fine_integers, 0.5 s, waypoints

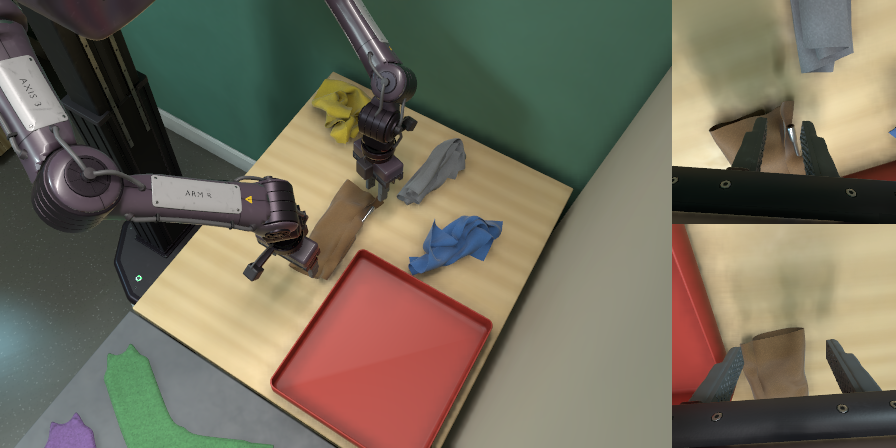R 476 -111 882, 0 14 -99, -100 0 0, 80. L 523 140 853, 9 -6 -99, 92 -37 11, 32. Base. Camera 799 -510 1957, -24 42 -88, 85 53 2
47644,-11054,88227,-21439,21509,1471,7971,52307,13995,85337,25165,17054,698,3190,0,0,0

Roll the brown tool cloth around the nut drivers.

47643,-11032,88223,-21442,21511,1474,7971,52867,13752,82150,25269,16933,808,3190,-12,-7,0
